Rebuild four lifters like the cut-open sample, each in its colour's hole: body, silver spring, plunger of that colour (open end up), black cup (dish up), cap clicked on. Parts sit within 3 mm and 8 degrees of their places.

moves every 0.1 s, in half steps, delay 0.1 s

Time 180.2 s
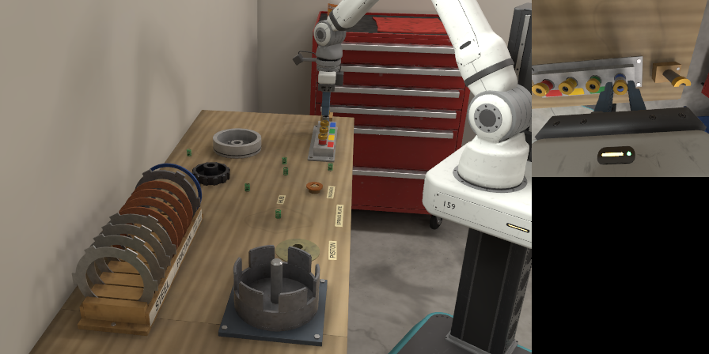C526 R547652662500600500515500599024e594534607

R500512500
R500514500
R500520500
R500522500
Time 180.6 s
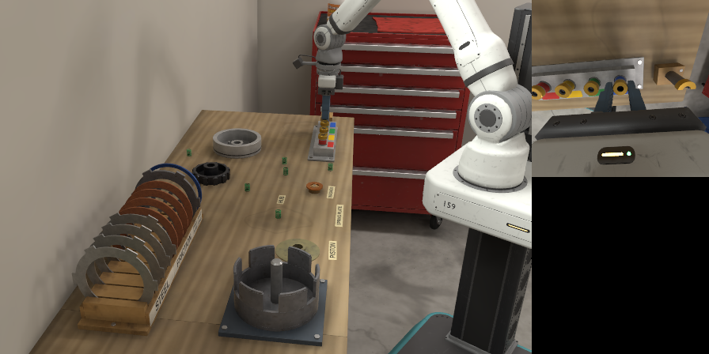C526 R547655662500600500515500599024e593535609

R502520499
hold
hold
hold
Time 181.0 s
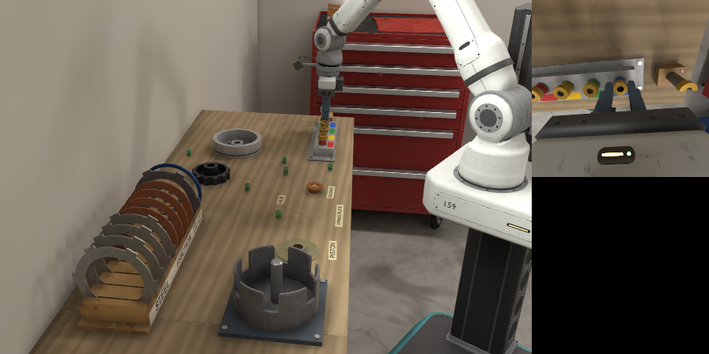C526 R547656662499600500515500599024e593536609

R501504497
R502492499
R500488500
hold
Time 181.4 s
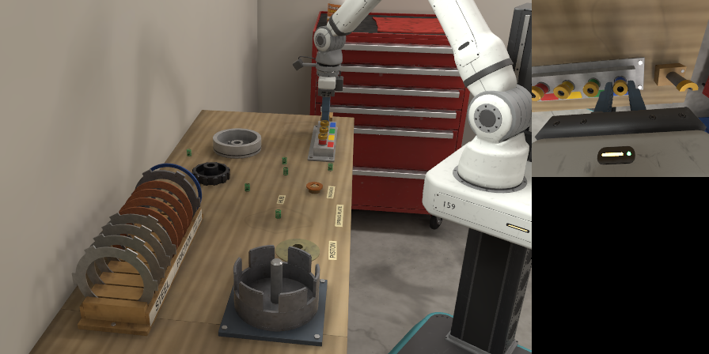C526 R548655662500600500515500599024e593535609

hold
hold
hold
R500504500
R500508500
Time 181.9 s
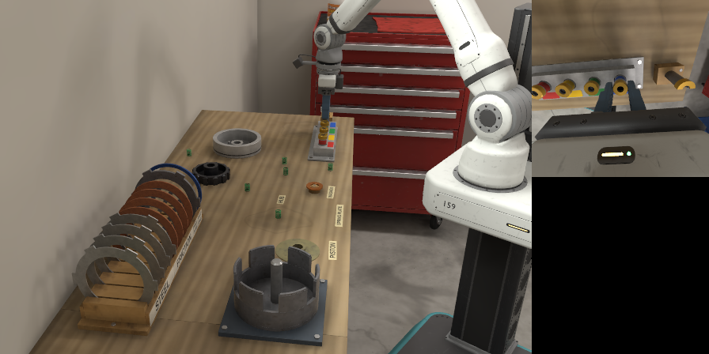C526 R548654662500600500515500599024e594535608

R500508500
hold
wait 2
R500500500500500500510
R500500500500500500509
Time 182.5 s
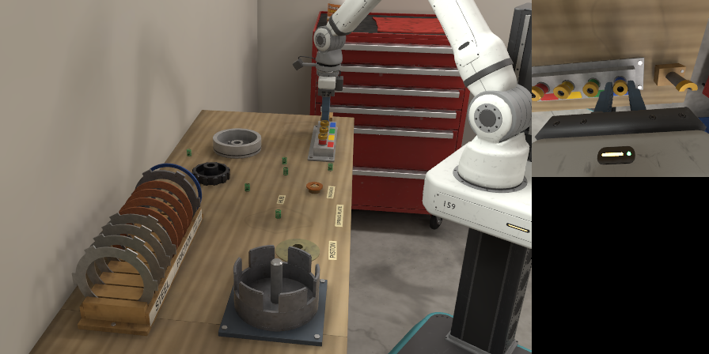C526 R547655662500600500515500599024e593536609

hold
hold
R502492499
R502478499
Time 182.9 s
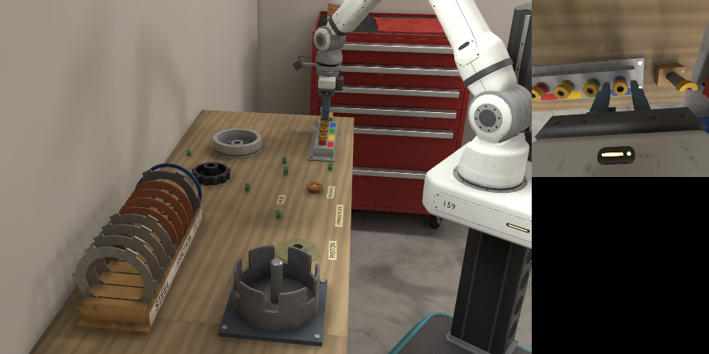C526 R547656662500600500515500599033e593536609

R503474498
hold
hold
hold
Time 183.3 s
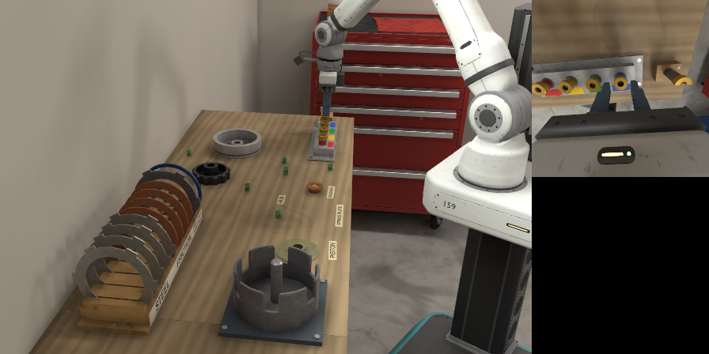C526 R548652662500600500515500599033e595534607

R500500500500500500467
hold
hold
hold
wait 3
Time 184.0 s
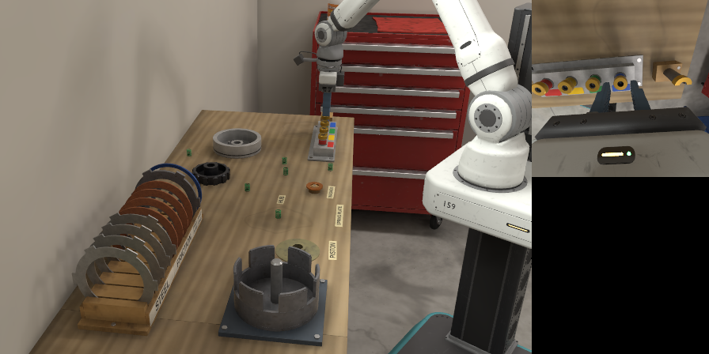C526 R548652662500600500515500599031e595534607

hold
hold
hold
hold
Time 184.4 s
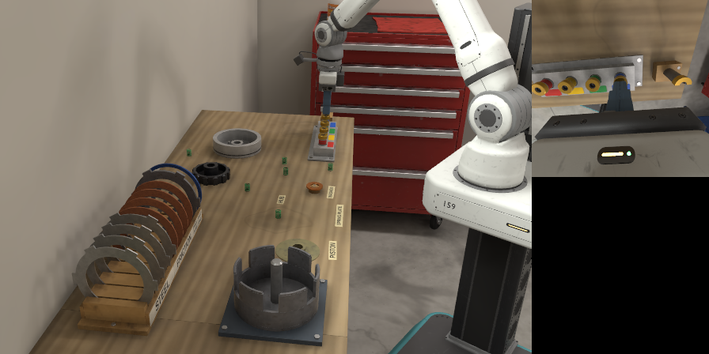C526 R548652662500600500515500599000e595534607

hold
R500502500
R497510499
R497516499
R500518500
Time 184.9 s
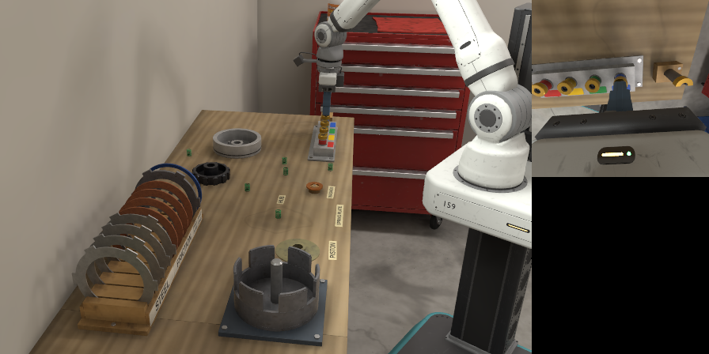C526 R548653662500600500515500599000e594534607

R502518499
R500524500
R500528500
hold
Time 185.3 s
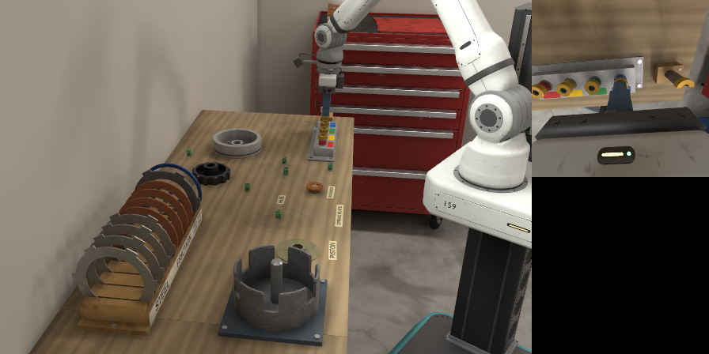C526 R548654662499600500515500599000e594535608

R500520500
R500510500
R500502500
R500492500
R500488500
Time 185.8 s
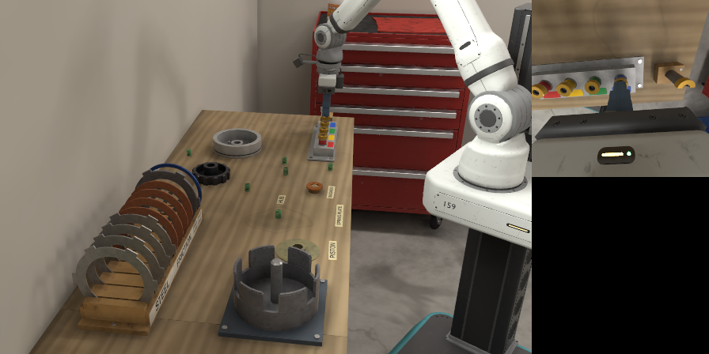C526 R548654662500600500515500599000e594535608

hold
hold
hold
R500498500500500500536
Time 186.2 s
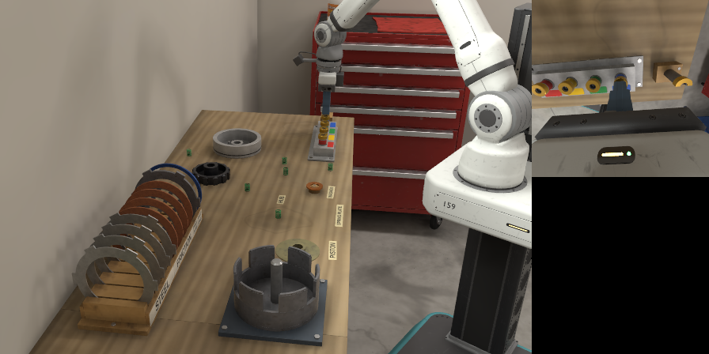C526 R548652662500600500515500599000e594534607

hold
hold
hold
hold
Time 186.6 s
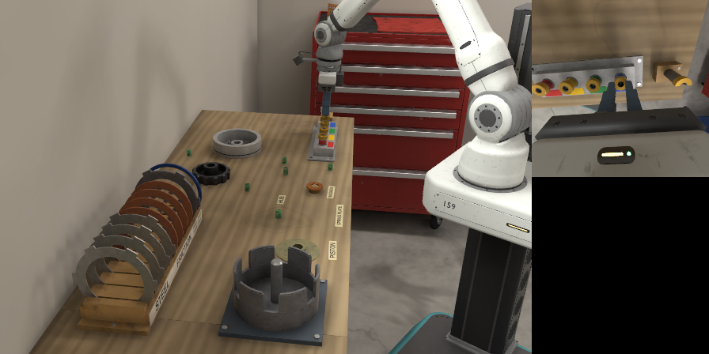C526 R548652662500600500515500599021e594534607

hold
hold
hold
R500504500
R500514500
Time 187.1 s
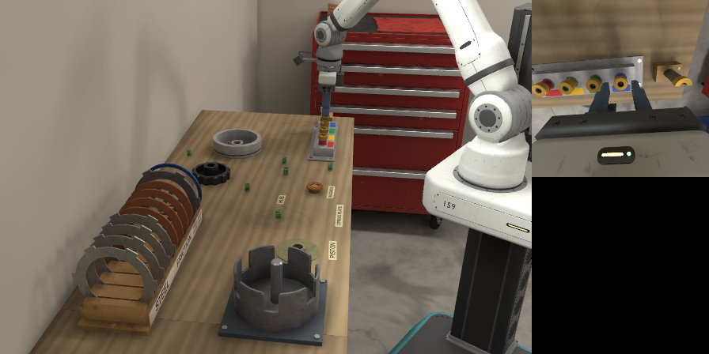C526 R548652662500600500515500599036e594534607

R502524499
R500520500
hold
R500500500
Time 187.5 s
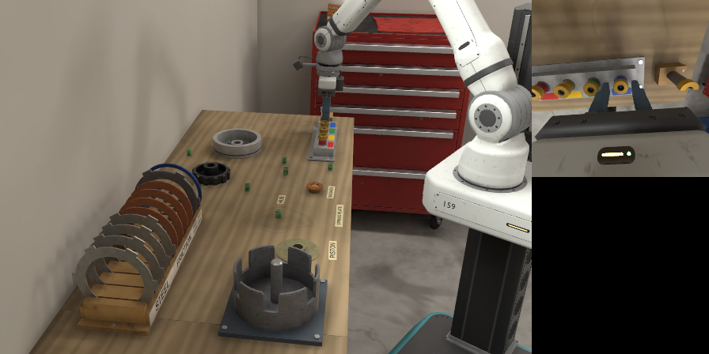C526 R548656662500600500515500599036e593535609

hold
hold
R500500500500500500485
hold
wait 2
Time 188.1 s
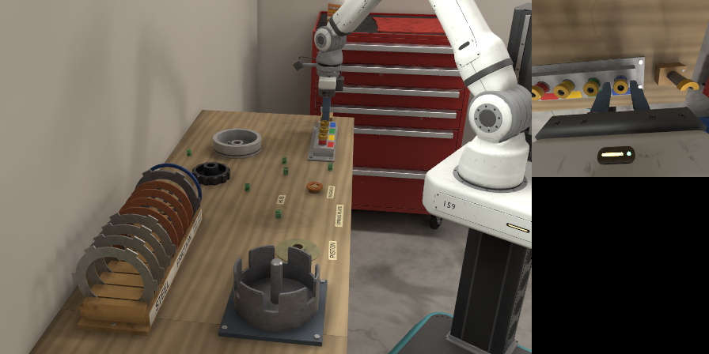C526 R548656662500600500515500599027e593535609

hold
hold
R500496500
R500492500
R500490500
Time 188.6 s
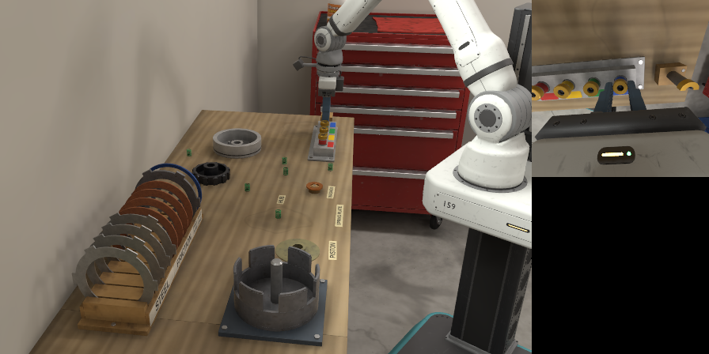C526 R548656662500600500515500599025e593535609

R500492500
hold
hold
hold
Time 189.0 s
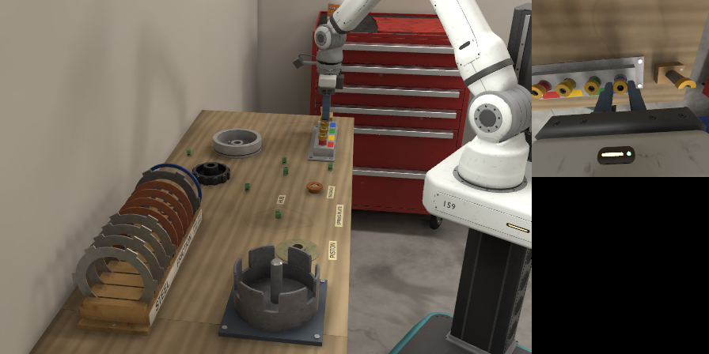C526 R548654662500600500515500599025e594535608

R500504500
R500508500
R500508500
hold
hold
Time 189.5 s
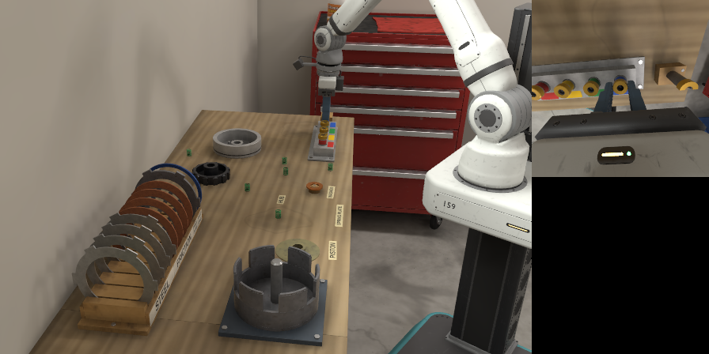C526 R548655662500600500515500599025e593535609

hold
R500498500500500500513
hold
hold
hold
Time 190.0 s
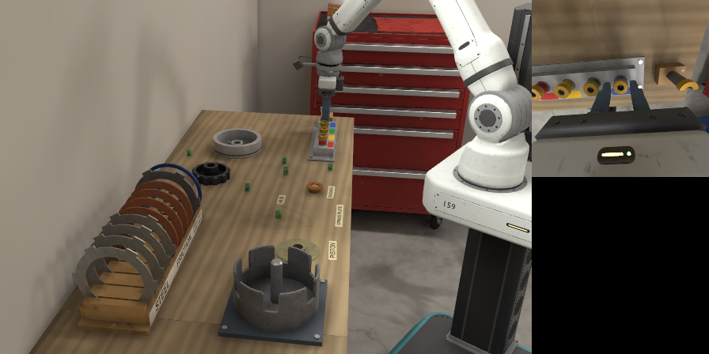C526 R548655662500600500515500599036e593535609

R500490500
R500472500
R500448500
R502426499
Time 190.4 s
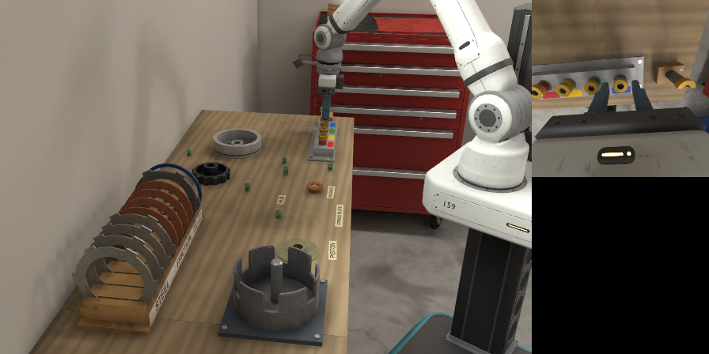C526 R548653662500600500515500599038e594534608

R504412500
R506406499
R515424498
R526452496
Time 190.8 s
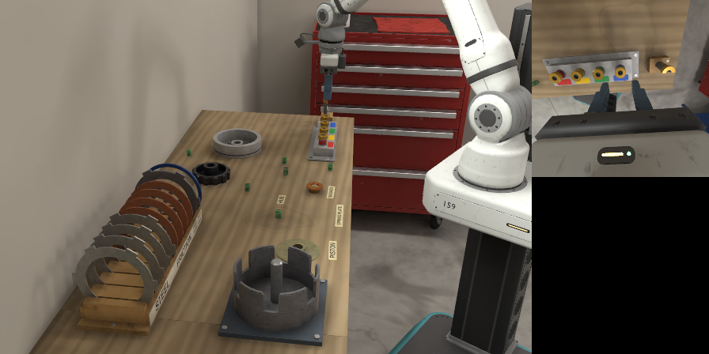C526 R549637662500600500515500599038e600529602

R527480495
hold
R503500498
R500500500
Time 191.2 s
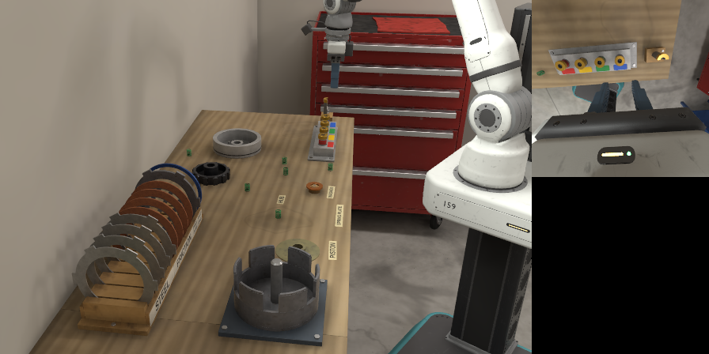C526 R553630661500600500515500599038e604526598

hold
hold
hold
hold
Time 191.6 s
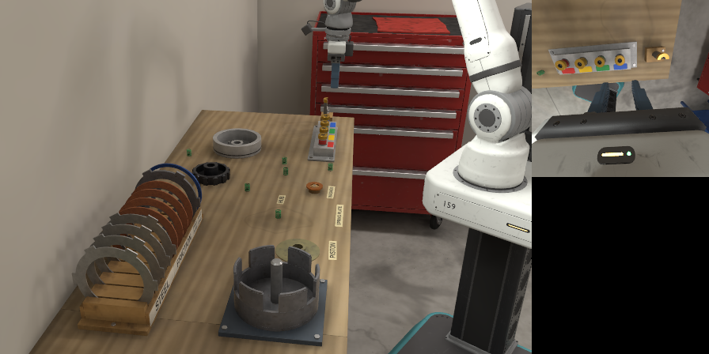C526 R553630661500600500515500599038e604526598

hold
hold
hold
hold
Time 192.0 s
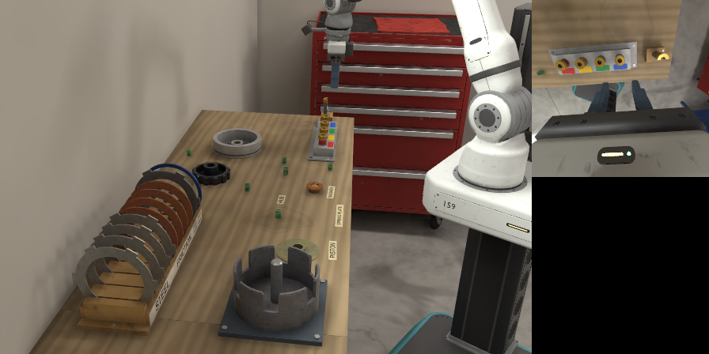C526 R553630661500600500515500599038e604526598

hold
hold
hold
hold
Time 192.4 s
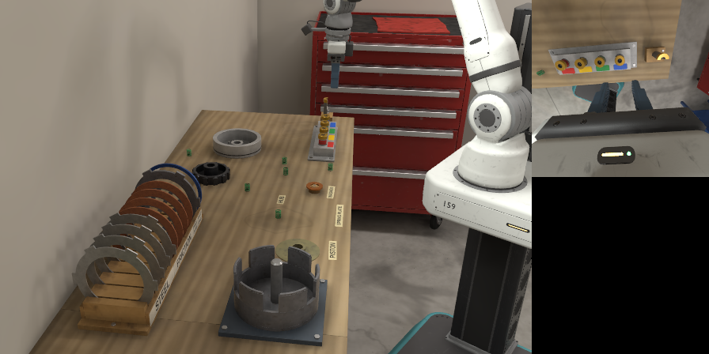C526 R553630661500600500515500599038e604526598

done
